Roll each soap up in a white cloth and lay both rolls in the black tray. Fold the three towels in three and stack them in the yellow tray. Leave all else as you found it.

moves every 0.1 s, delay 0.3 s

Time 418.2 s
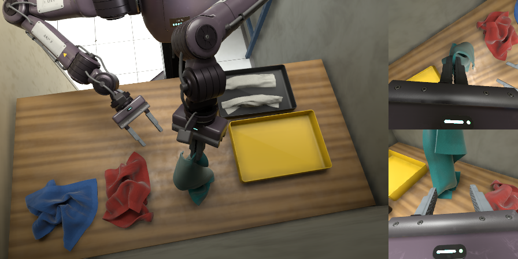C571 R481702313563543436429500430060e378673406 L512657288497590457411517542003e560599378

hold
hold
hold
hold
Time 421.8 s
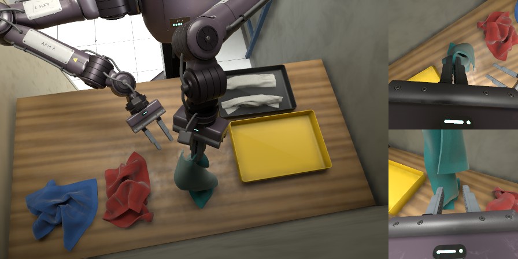C571 R492696307553548430420500439034e382646372 L513658288497590457411517542003e560599379

R511490500500510500500
R510489499499509499500
R507491500499507499500
R504494501499505500500
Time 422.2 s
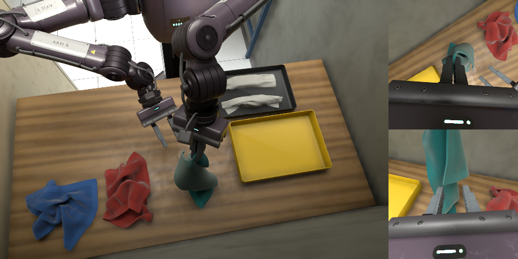C571 R498691306540548422411499454034e397632355 L513658288497590457411517542003e560599379

hold
hold
hold
hold
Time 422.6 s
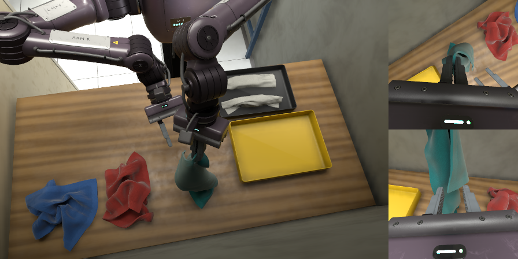C571 R500688305534546418408499461034e407626348 L513658288497590457411517542003e560599379

hold
R502499502
hold
hold
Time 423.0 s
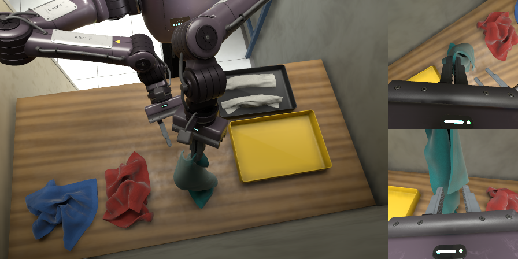C571 R500688305533546418408499462034e408626348 L512658288497590457411517542003e560599379

hold
hold
hold
hold
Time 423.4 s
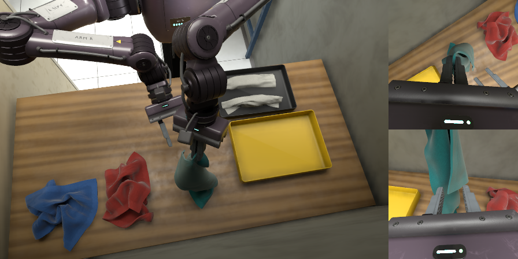C571 R500688305533546418408499462034e408625348 L513658288497590457411517542003e560599379

hold
hold
hold
hold
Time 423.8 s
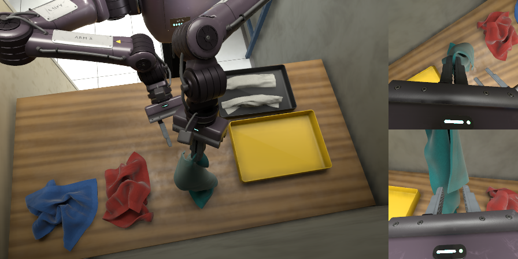C571 R500688305533546418408499462034e408625348 L513658288497590457411517542003e560599379

hold
hold
hold
hold
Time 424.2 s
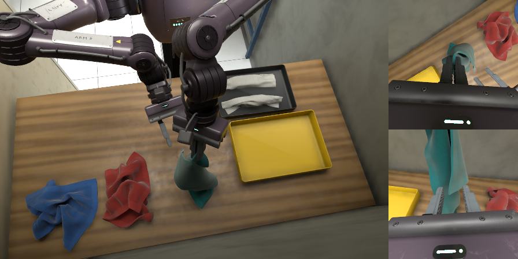C571 R500688305533546418408499462034e408625348 L513658288497590457411517542003e560599379

hold
R501500501
R502501499
R503502497
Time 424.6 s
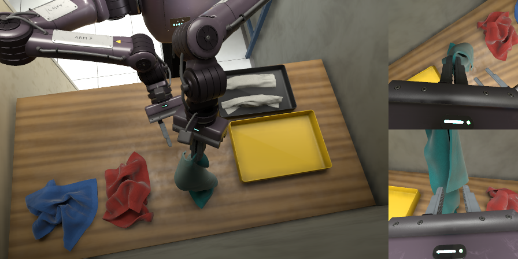C571 R500688305533546418408499462034e408625348 L513658288497590457411517542003e560599379

R503503495e496510499
R504505494e494514499
R504506493e496513498
R505505492500500500500
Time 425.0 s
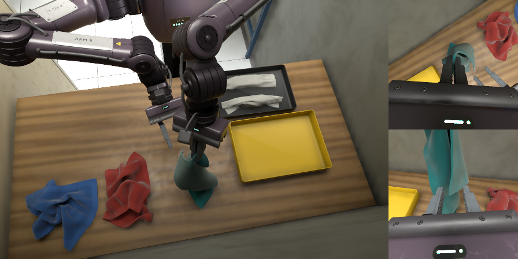C571 R500690304533546418407499462034e408628347 L513658288497590457411517542003e560599379

R505505492
R504505493
R503503494
R502502497
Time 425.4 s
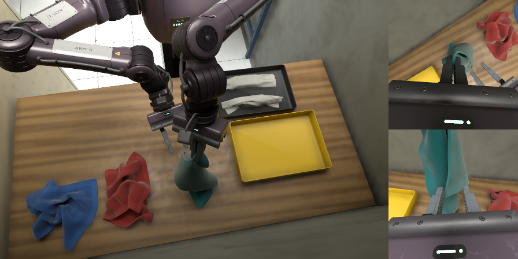C571 R502692300533547418407499462034e407631347 L512658288497590457411517542003e560599379

R502501499
R502500500
hold
hold
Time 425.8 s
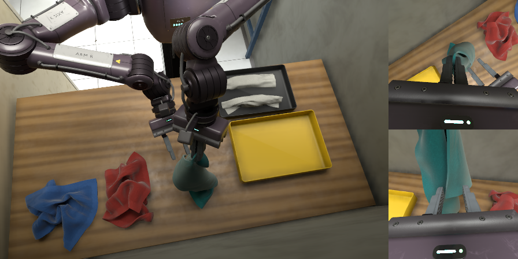C571 R503694296533547418408499462034e407633346 L513658288497590457411517542003e560599379

hold
hold
hold
R501498502
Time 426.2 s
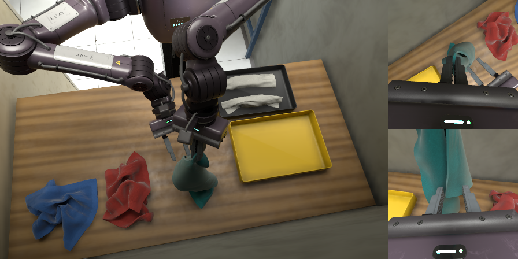C571 R503695296533547418408499462034e407633346 L513658288497590457411517542003e560599379

hold
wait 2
L501499502500499501500
R501499502 L501499503500498502500
L501499505500496502500
